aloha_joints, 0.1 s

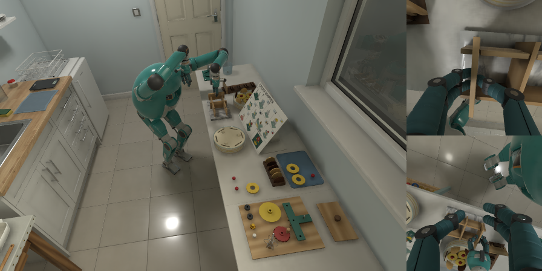R joints 153 50 -68 107 -49 101 122, 328 -12 282, -1 -1 -100, -92 40 1, 30, tips 0 -24 146, 12 23 147, -12 22 146. L joints 115 81 -65 126 -74 97 28, 414 212 92, -4 5 -100, 71 -71 -6, 1, tips 0 10 144, 12 -8 146, -12 -9 146. Torso joints 321. Base. Camera 1329 -1064 1110, -48 56 -68, 80 60 -7
[2.000, 1.414, -1.130, 2.197, -1.296, 1.690, 0.487, 0.01, 0.000, 0.010, 0.144, 0.012, -0.008, 0.146, -0.012, -0.009, 0.146, 2.677, 0.873, -1.181, 1.871, -0.854, 1.764, 2.131, 0.23, 0.000, -0.024, 0.146, 0.012, 0.023, 0.147, -0.012, 0.022, 0.146, 0.321, 0.000, 0.000, 0.000]

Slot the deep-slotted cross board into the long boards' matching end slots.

[1.961, 1.408, -1.145, 2.212, -1.337, 1.657, 0.491, 0.00, 0.000, -0.017, 0.127, 0.012, 0.019, 0.131, -0.012, 0.015, 0.132, 2.677, 0.873, -1.181, 1.871, -0.854, 1.764, 2.131, 0.23, 0.000, -0.024, 0.146, 0.012, 0.023, 0.147, -0.012, 0.022, 0.146, 0.321, 0.000, 0.000, 0.000]
